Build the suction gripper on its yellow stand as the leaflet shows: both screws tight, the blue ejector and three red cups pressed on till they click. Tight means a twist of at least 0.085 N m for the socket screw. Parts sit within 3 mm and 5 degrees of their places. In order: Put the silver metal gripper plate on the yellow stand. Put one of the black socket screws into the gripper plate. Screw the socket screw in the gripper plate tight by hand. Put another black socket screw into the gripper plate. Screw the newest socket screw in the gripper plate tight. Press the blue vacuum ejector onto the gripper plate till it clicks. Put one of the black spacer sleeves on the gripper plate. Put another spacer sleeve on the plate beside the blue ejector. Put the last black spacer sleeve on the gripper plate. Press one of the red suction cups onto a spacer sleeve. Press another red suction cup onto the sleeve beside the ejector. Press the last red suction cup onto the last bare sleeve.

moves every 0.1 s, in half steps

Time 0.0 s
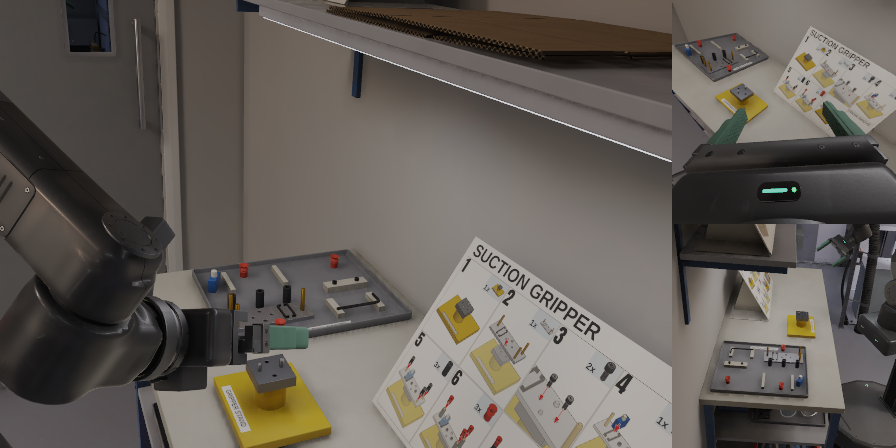C523 R484591393551544574586468460110e399499389

R499500502
B501503500
B504509500
B508518500
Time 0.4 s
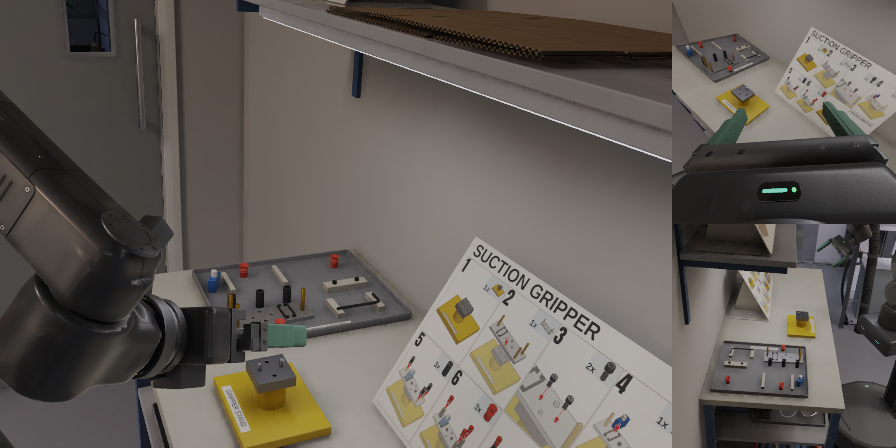C523 R483591395551544574586468460110e398499390

B512528500
B516537500
B519544500
B522549499
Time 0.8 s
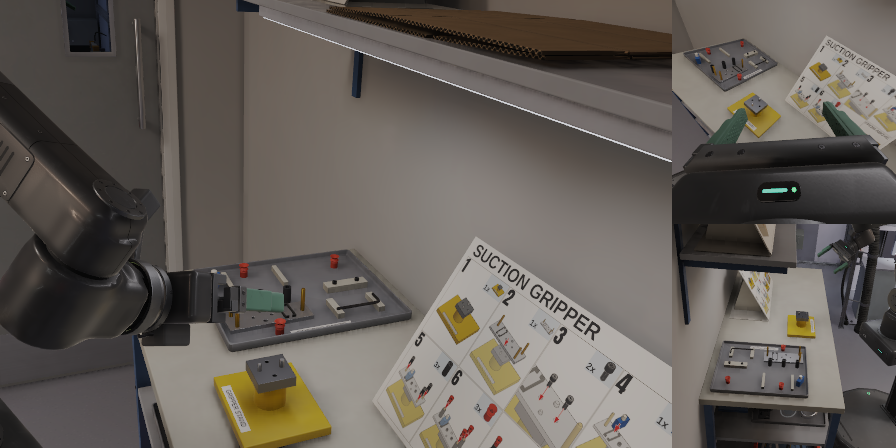C523 R475591413551544574586468460110e392499405

B524554499
B526559500
B527562500
B527563500
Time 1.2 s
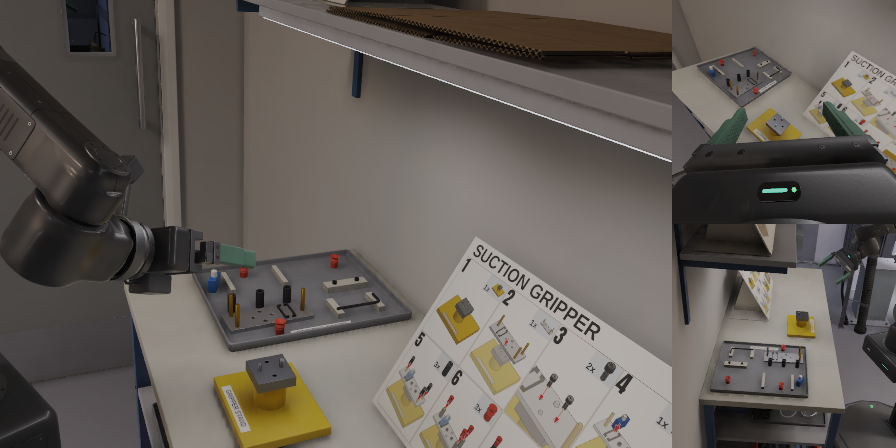C523 R464591439551544574586468460110e381499431

B527562500
B526560500
B525556499
B523552499
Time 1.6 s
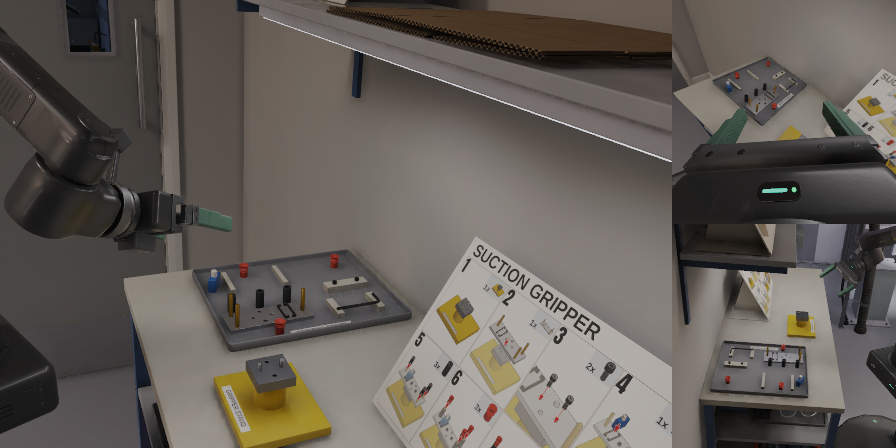C523 R453591464551544574586468460110e370499457

B520547500
B517540500
B514532500
B510523500
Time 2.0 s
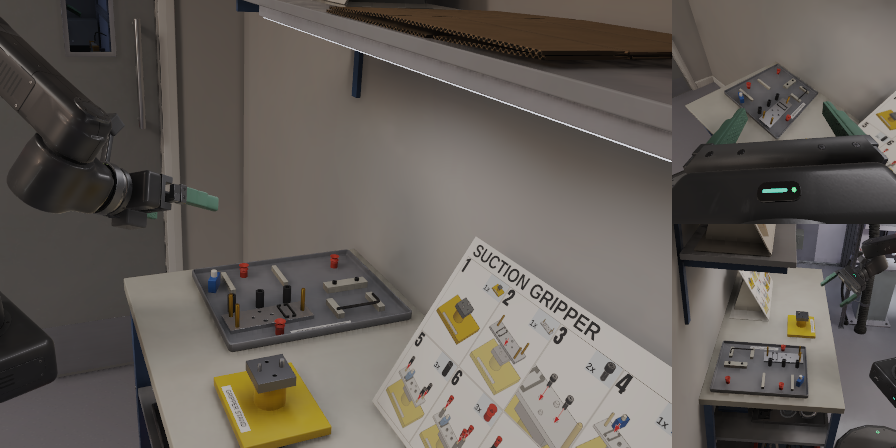C523 R446591481551544574586468460110e362499475

B506514500
hold
hold
B500500500
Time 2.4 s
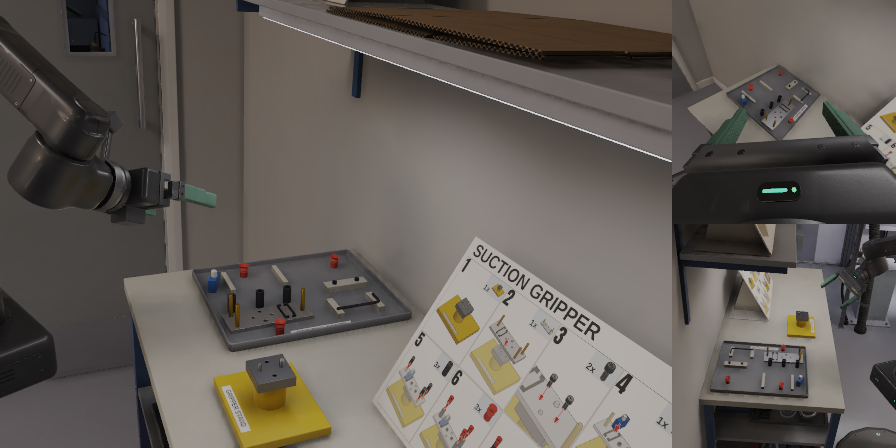C523 R445591483551544574586468460110e361499478

R499504502
R498512504e500514500
R499526502e497528501
R499538502e497540501
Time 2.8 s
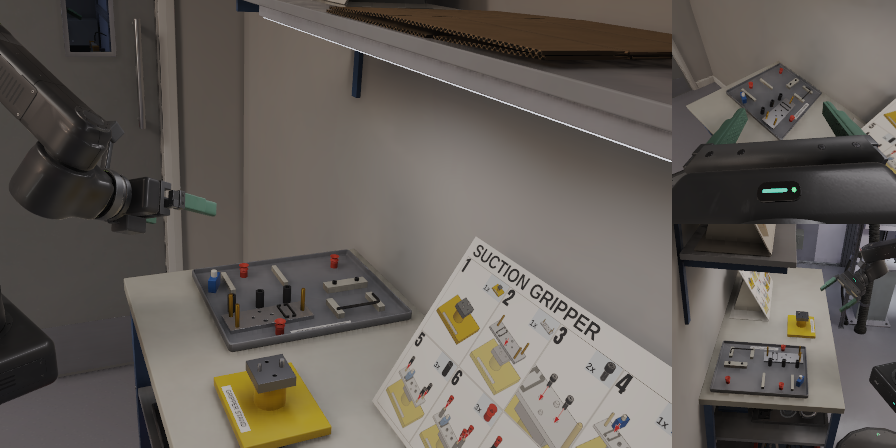C523 R445596483551544574586468460110e361502478

R499546502e503542499
R499552502e509544496
R499548502e504542497
R499542502e500542500
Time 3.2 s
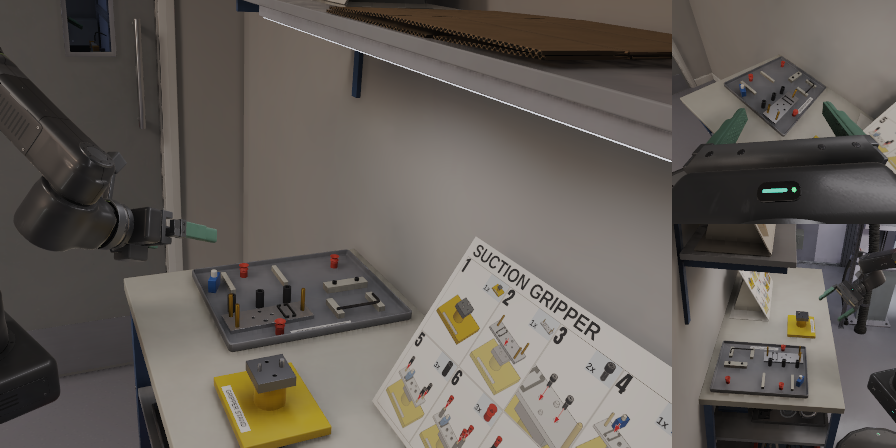C523 R445607483551544574586468460110e362512478

R499538502e497542501
R499542502e500542500
R499542502e500542500
R499540502e499542502
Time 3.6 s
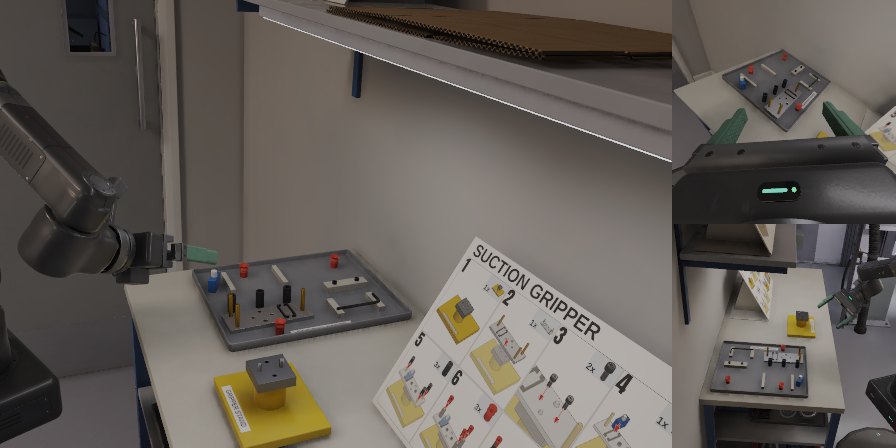C523 R445616483551544574586468460110e362521478

R497540501e497542501
R497542501e500542500
R499542502e500542500
R499540502e499542502
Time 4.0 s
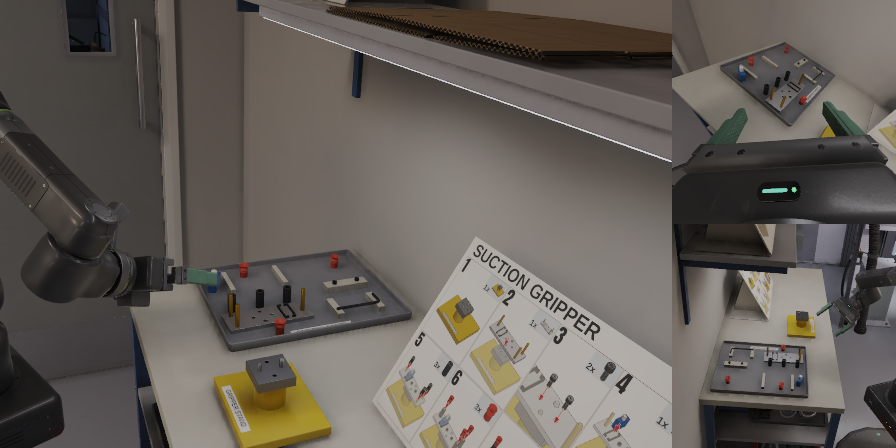C523 R445625483551544574586468460110e362530478

R499532502e494540503
R499522502e490532506
hold
hold
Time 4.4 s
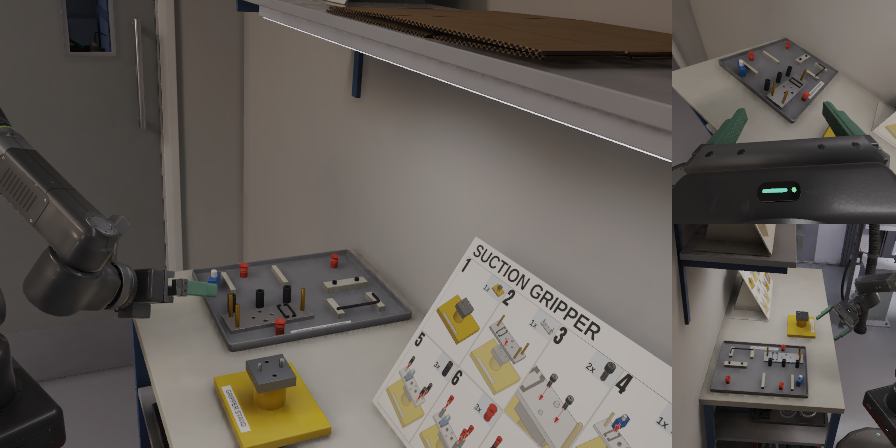C523 R445629483551544574586468460110e360537479

hold
hold
hold
R504500509491486495466
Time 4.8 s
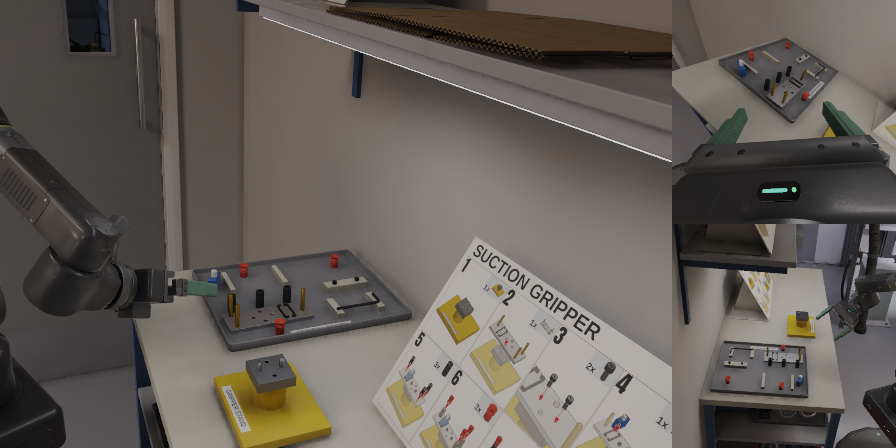C523 R445629483550544574586467461110e360536479

R509500521480472492500
R514502530471458487500
R515502535465446484500
R518502539462438482500
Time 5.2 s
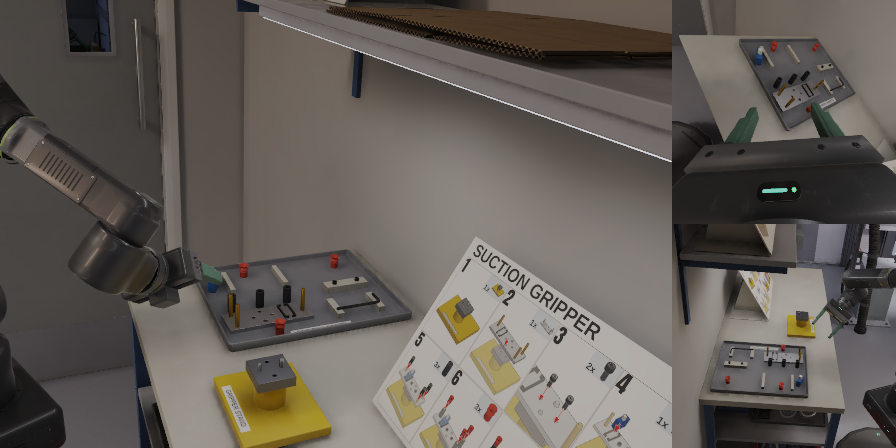C523 R449629490529558576589454501076e365537479

R521502538460438481500
R521502538458438480500
R522504536459436479500
R523504534461436480500
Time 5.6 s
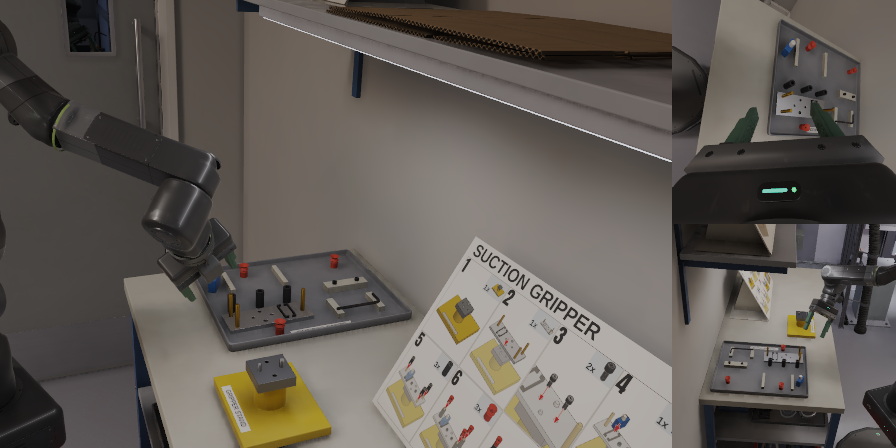C523 R454630497504577563567451556076e371538482

R524504533463436481500
R524504533464436479500
R526506532464436479500
R527506530464436479500
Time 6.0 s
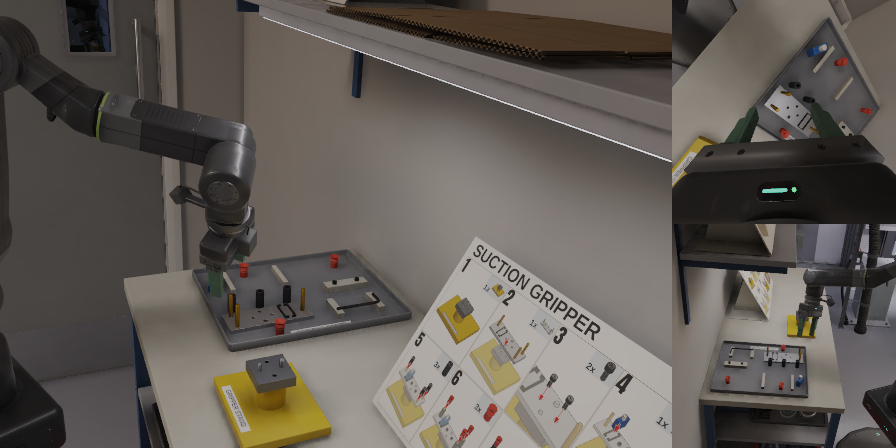C523 R460631504492592538523465591076e378540488

R529504531464434479500
R529504531464434479500
R530508529466436478500
R527526526472444481500
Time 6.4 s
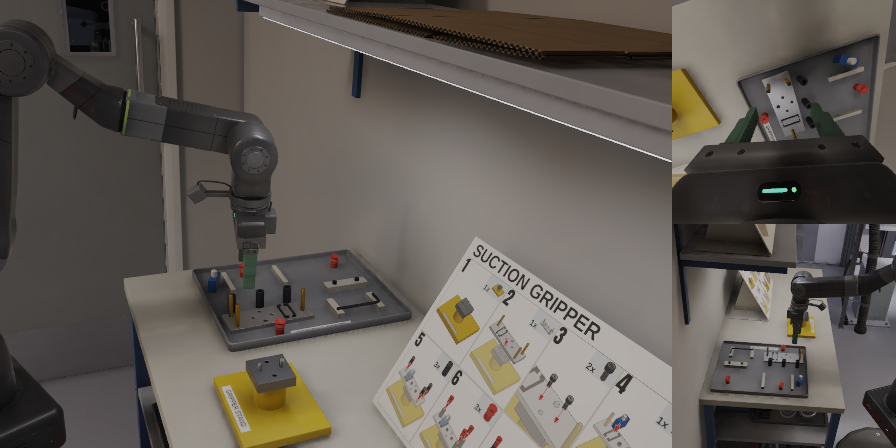C523 R467633510496600509472490596076e382541495

R521546520478456486500
R511554513487474491500
R503546504496490495500
R498526499
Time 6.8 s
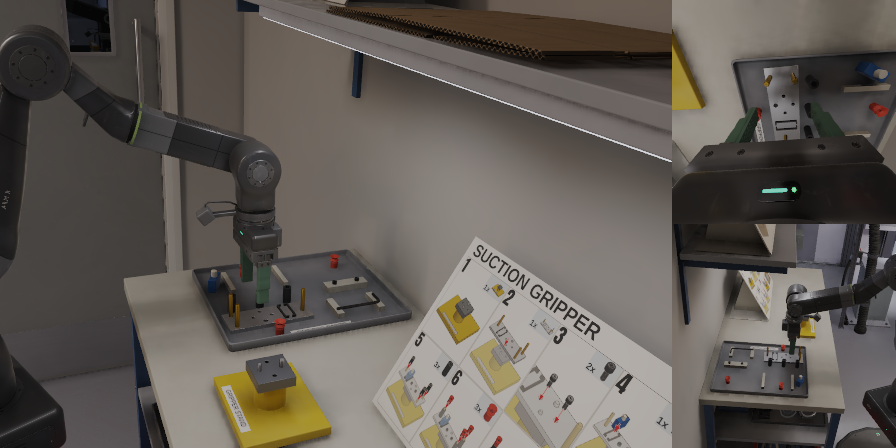C523 R469644513500600500456500590076e387544500

R498508499500500500500
hold
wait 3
R496496500
hold
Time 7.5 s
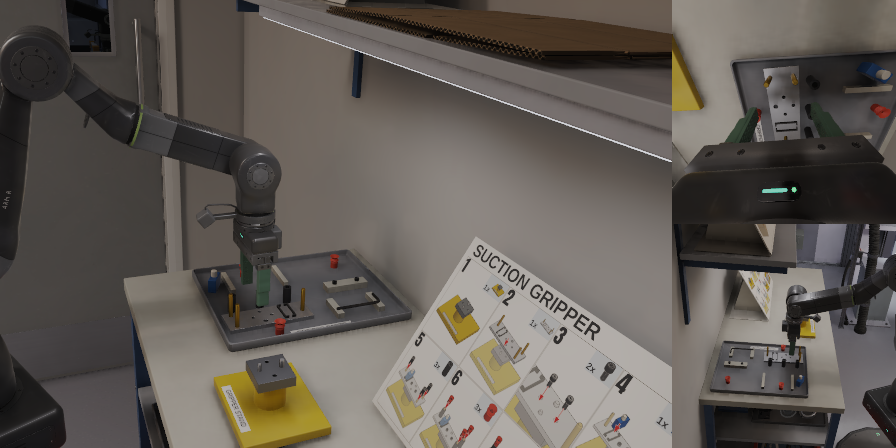C523 R469644513500600500456500590076e387544500

hold
hold
R498518499
R498538499
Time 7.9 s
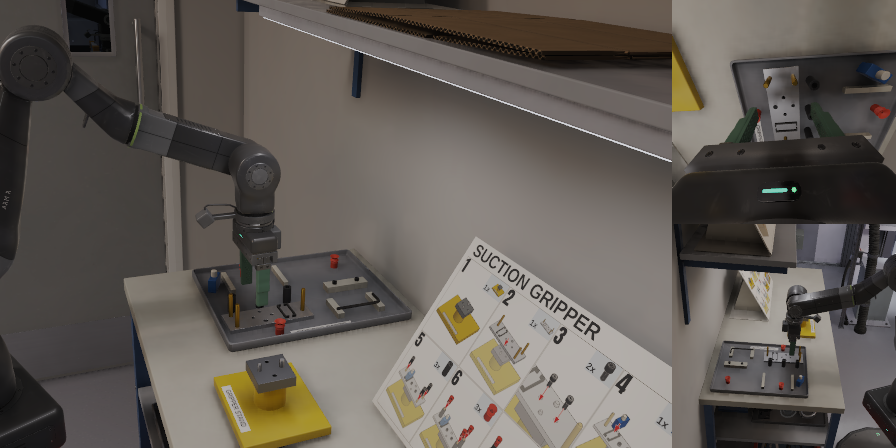C523 R469645513500600500456500590076e388544500

R498550499
R498552499
R500544500
R498532499
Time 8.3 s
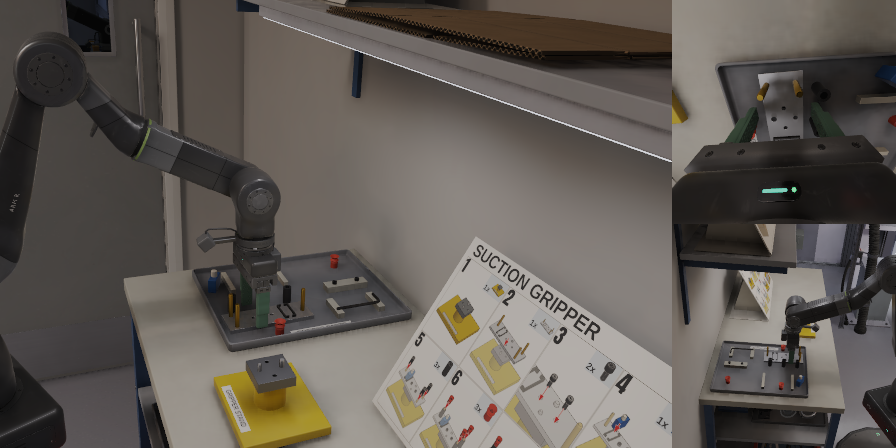C523 R469656513500600500456500590076e393546502

R498514499
hold
hold
R498498499500502500460
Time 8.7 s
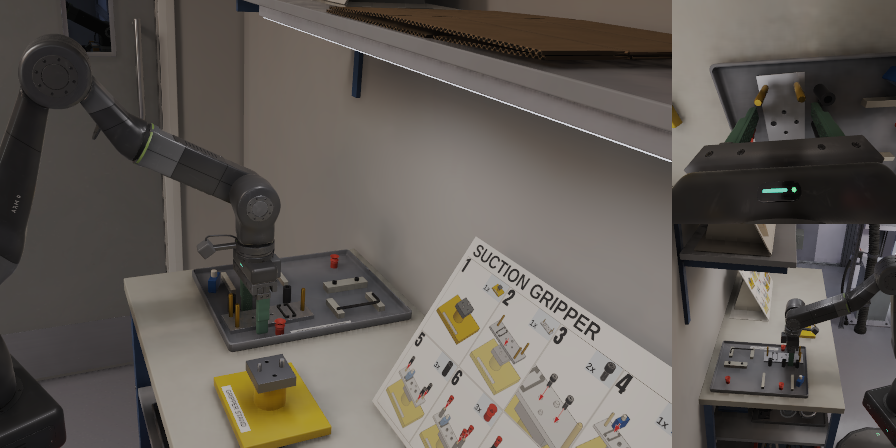C523 R469658512500600500456500590076e394547502

R498500499500502500460
R497500501500500500460
hold
R497498501500500500460
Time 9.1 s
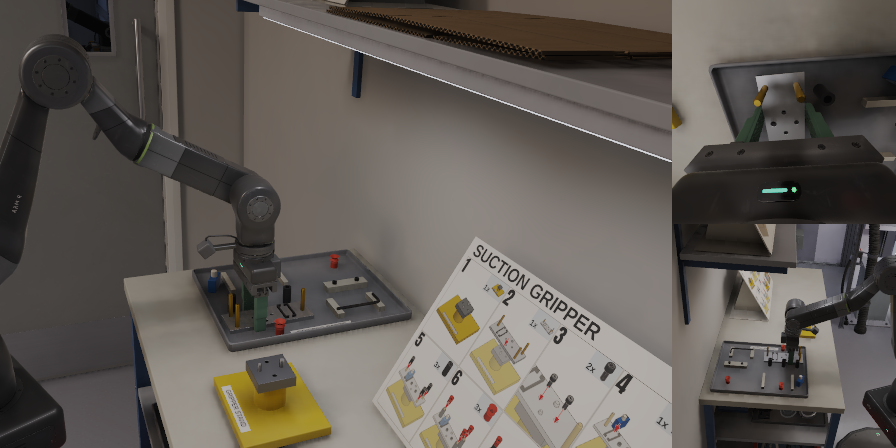C523 R469658513500600500457500590058e394547502

R498498499500500500460
R498498499500500500490
R498498499500500500490
R498498499500500500490
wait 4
R498476499
R498452495501496498500
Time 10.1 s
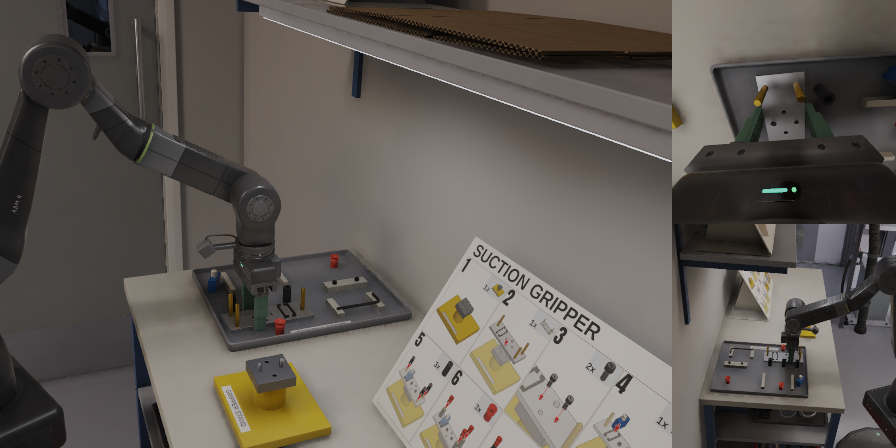C523 R469657512500600500457500590058e393546502

R506430480501484498500
R512420459500472500500
R523432435500454500500
R528452416498440499500
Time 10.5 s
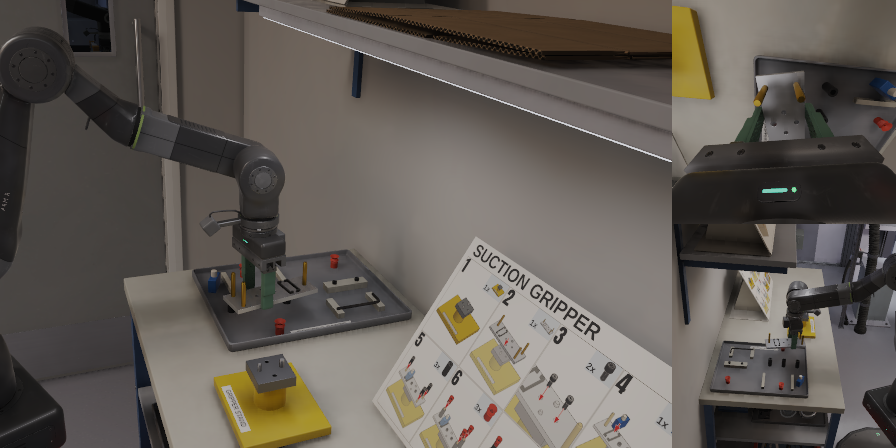C523 R472642504500600500438500578058e389544497

R534464405498434499500
R534468405500432500500
R534470405500430500500
R532472404498430499500
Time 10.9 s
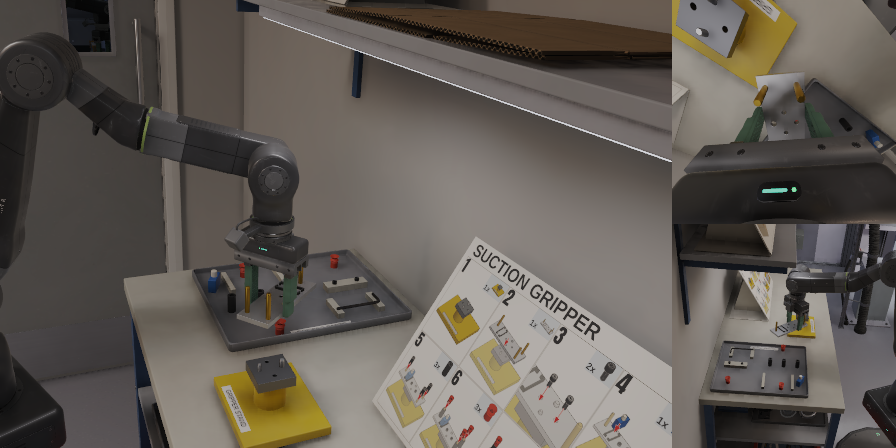C523 R480635483500600500407499538058e393545490

R533474402498432499500
R534476405500432500500
R530478412501436498500
R527484422499442497500
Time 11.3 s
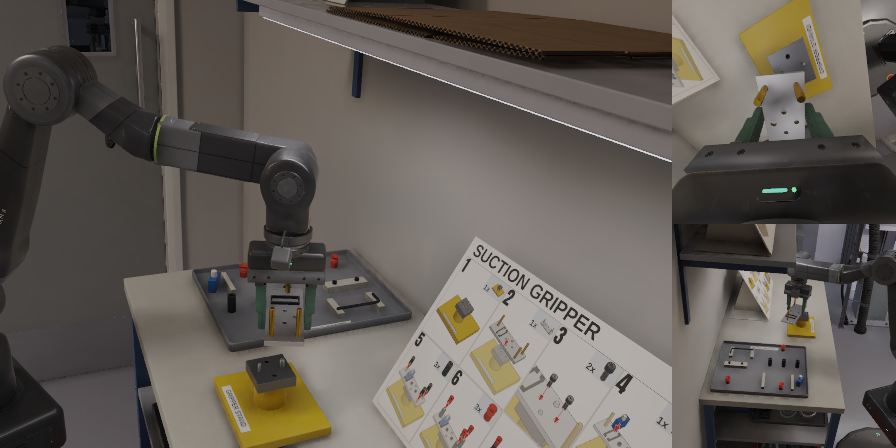C523 R487631465499600500400499493058e400549483

R523492435498452499500
R517502450500464500500
R509518471500478500500
R503526486500490500500
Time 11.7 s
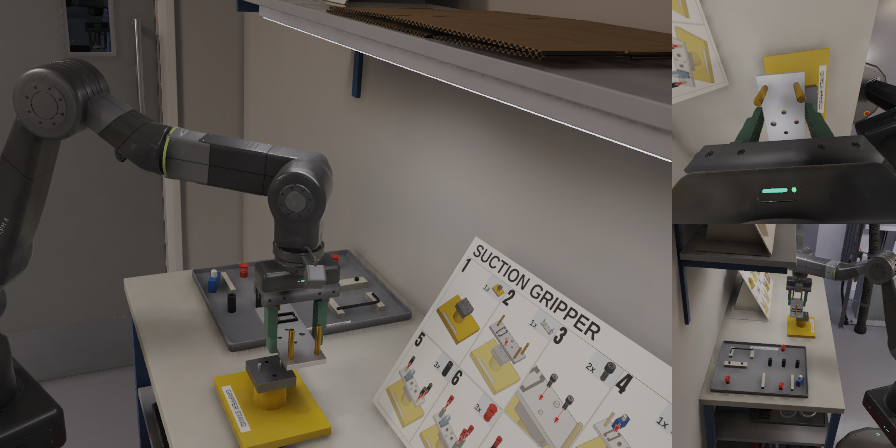C523 R492632451500600500408500461058e405552478

R499520497500496500500
hold
hold
hold
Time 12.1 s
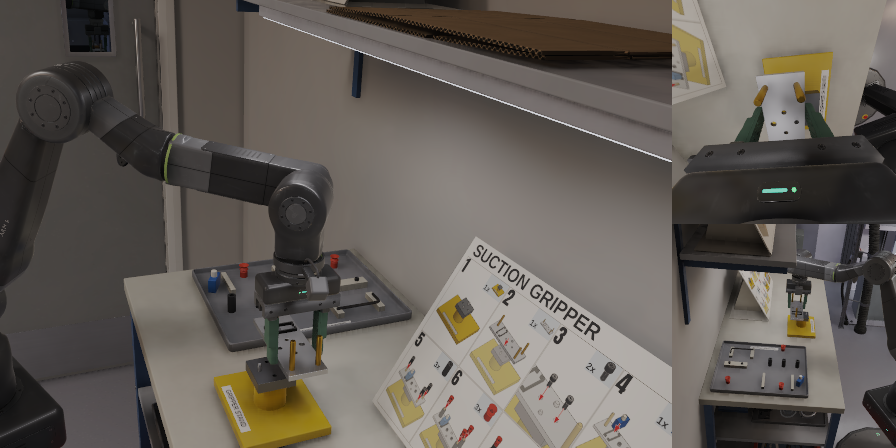C523 R492635450500600500409500459058e406552478

R485500494
R472504488
R468506488501500498500
R472506490
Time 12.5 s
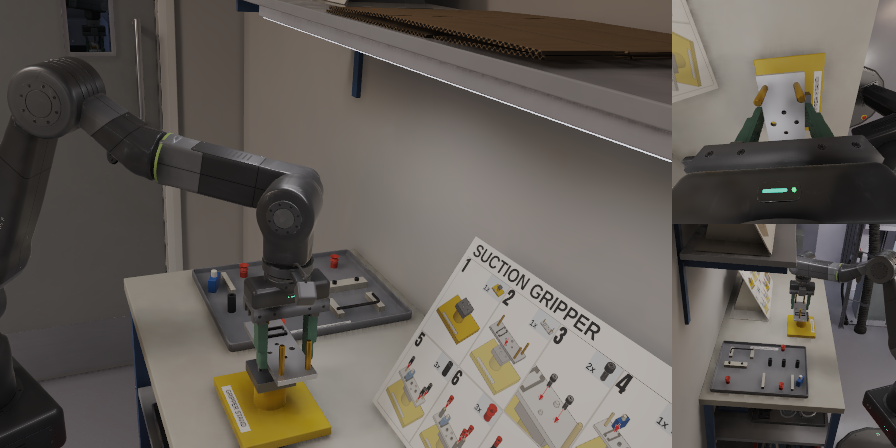C523 R488636449500600500409500459058e403551477

R480506492
R488506496
R494508499
R496508500
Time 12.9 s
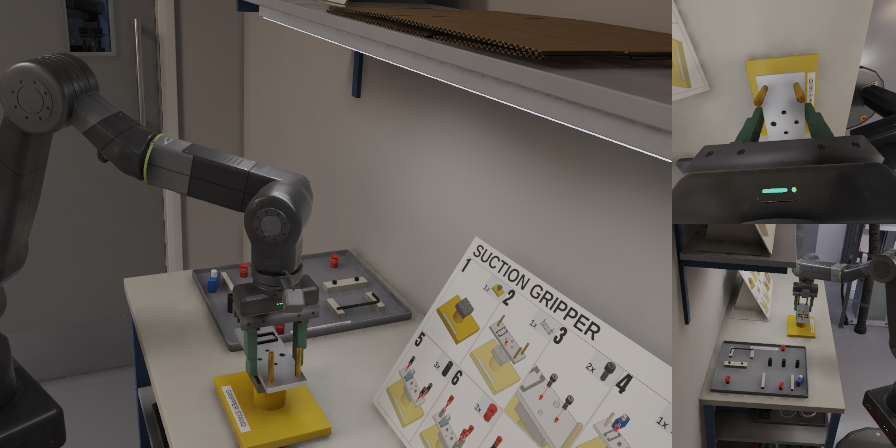C523 R485638447500600500409500459058e402550477

R497512501
R499514502
R497508501
hold
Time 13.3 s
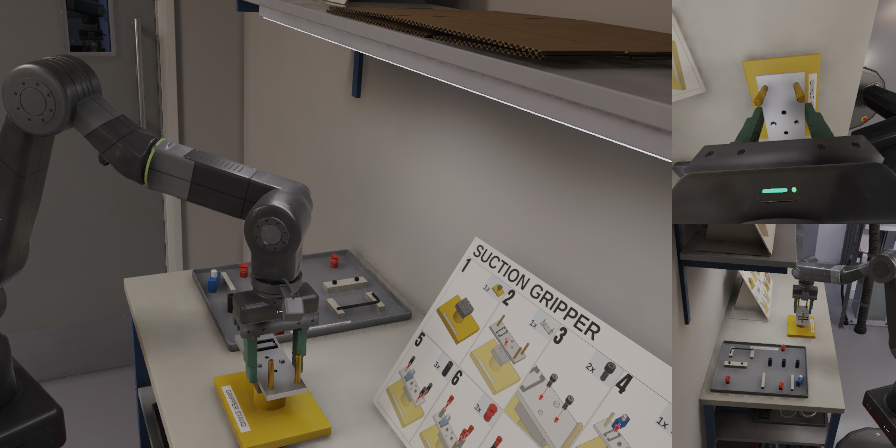C523 R485641447500600500409500459058e402550477

hold
hold
R498500499500500500511
hold
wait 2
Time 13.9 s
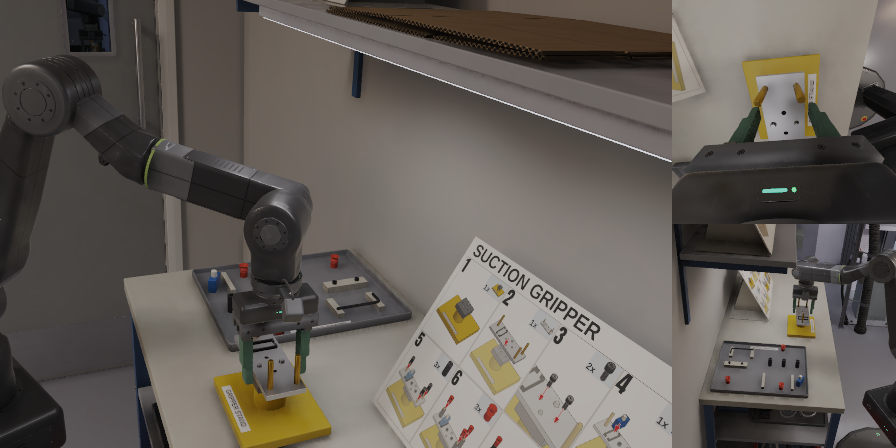C523 R485641447500600500409500459069e403550477

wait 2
R499498502
hold
R498498504
R498498504
hold
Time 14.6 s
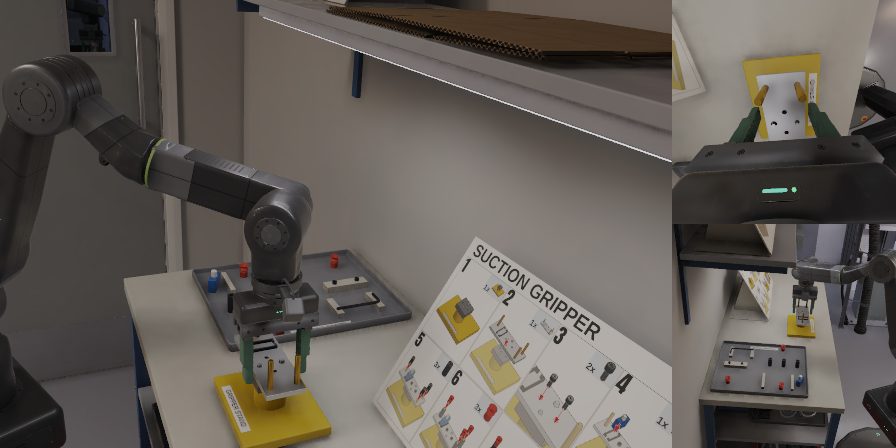C523 R485641448500600500409500459069e403550477

hold
R497476501
R498450504
R502424514
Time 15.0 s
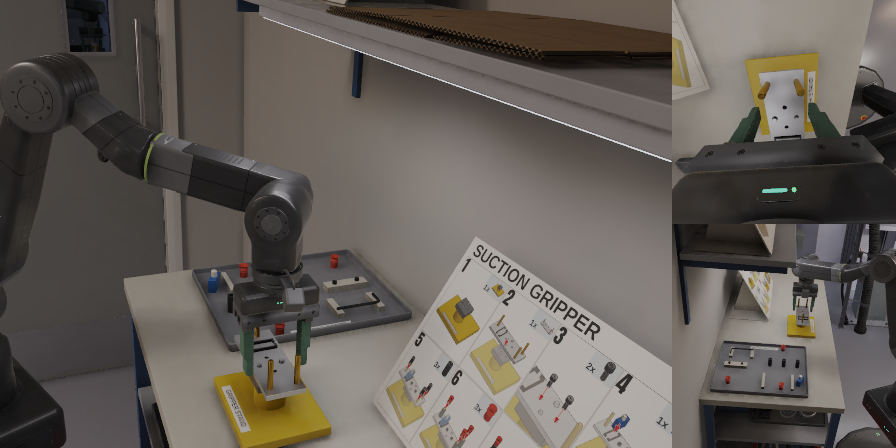C523 R485636448500600500409500459069e401549477

R505412530500498500460
R510428559500496500460
R515456587500494500460
R520486603500494500500
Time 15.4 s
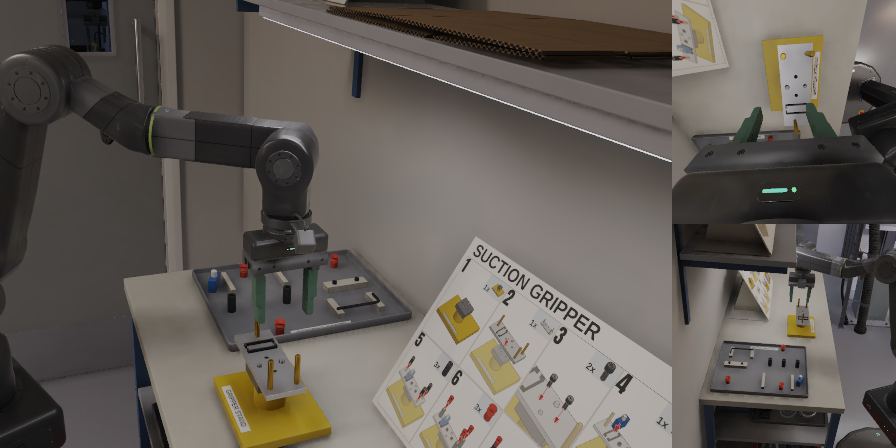C523 R487621460500600500410500456052e398548482

R520506608500494500472
R519516609500494500500
R519518609500494500500
R519520607503492499500
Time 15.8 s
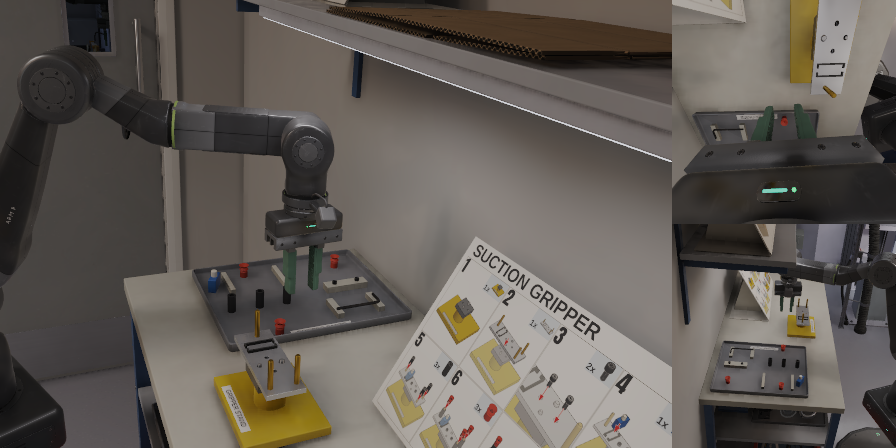C523 R492624484500600499412500452029e401549491

R520522605503492499500
R520524605500494500500
R519524607500494500500
R519526607501494498500
